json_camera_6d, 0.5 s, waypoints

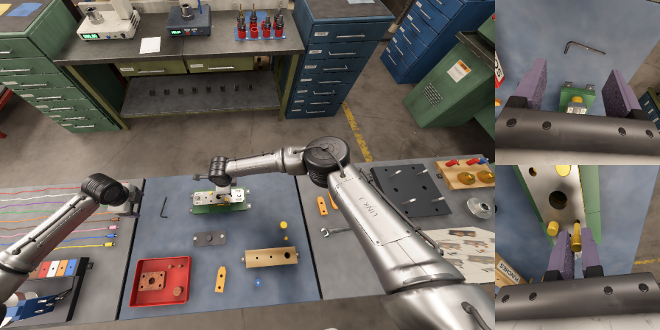R -91 98 755, 0 46 89, -8 -88 46, 13. L -420 149 679, 0 46 89, -8 -88 46, 70. Base. Camera 1691, 0 -46 -89
{"right": {"position": [-0.091, 0.098, 0.755], "rotation": [-0.997, 0.071, -0.040, -0.082, -0.884, 0.461], "gripper": 0.013}, "left": {"position": [-0.420, 0.149, 0.679], "rotation": [-0.997, 0.071, -0.035, -0.079, -0.883, 0.462], "gripper": 0.070}, "base": [0.000, 0.000, 0.000]}

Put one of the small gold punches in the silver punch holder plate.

{"right": {"position": [-0.091, 0.101, 0.760], "rotation": [-0.997, 0.071, -0.039, -0.081, -0.884, 0.461], "gripper": 0.000}, "left": {"position": [-0.420, 0.149, 0.679], "rotation": [-0.997, 0.071, -0.035, -0.079, -0.884, 0.461], "gripper": 0.070}, "base": [0.000, 0.000, 0.000]}
